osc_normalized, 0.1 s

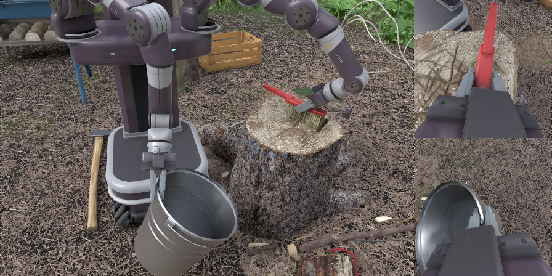R 432 -18 385, 67 -18 -72, -13 -98 12, 14. L 173 553 465, -62 -34 -71, -49 87 0, 40. Camera 1077 -19 1024, -80 18 -57, 22 98 0

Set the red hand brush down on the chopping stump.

[-0.069, -0.069, -0.074, 0.018, 0.001, -0.090, 1.00, 0.000, 0.000, 0.000, 0.000, 0.000, 0.000, 0.36]
